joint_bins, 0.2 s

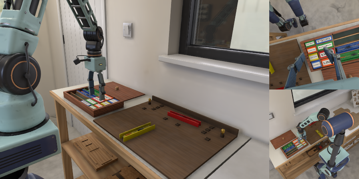R joints -25 22 6 119 -3 40 32, 390 205 93, 0 0 -100, -2 100 0, 81. Torso joints 343. Base. Camera -46 -588 433, 61 72 -34, 76 -65 1

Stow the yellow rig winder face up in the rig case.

147 120 125 141 131 122 106 118 128 128 128 128
